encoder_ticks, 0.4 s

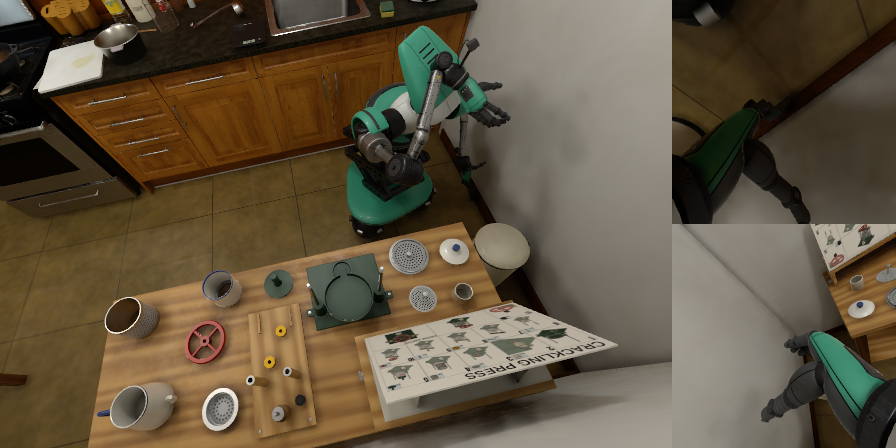R joints 132 10 -38 117 60 -116 149, 450 71 1103, 37 86 -36, 84 -47 -27, 96, tips 15 -12 123, 21 106 124, 4 106 125, -13 107 122, -28 104 102. L joints -11 48 -21 98 -13 -56 -53, 253 484 289, 30 89 -35, 11 33 94, 96, tips 15 36 106, 21 -130 107, 5 -129 107, -12 -131 105, -31 -125 83. Torso joints 17. Base. Camera 910 -714 1762, -47 18 -86, 49 87 -9
3551,2159,1617,3377,2730,734,3743,96,15,-12,123,21,106,124,4,106,125,-13,107,122,-28,104,102,1920,2593,1814,3160,1898,1406,1442,96,15,36,106,21,-130,107,5,-129,107,-12,-131,105,-31,-125,83,17,0,0,2048

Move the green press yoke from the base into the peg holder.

3554,2156,1615,3373,2729,735,3742,96,15,-12,123,21,106,124,4,106,125,-13,107,122,-28,104,102,1937,2573,1808,3134,1856,1391,1454,96,15,36,106,21,-129,107,2,-146,100,-12,-131,105,-31,-125,83,16,0,0,2048
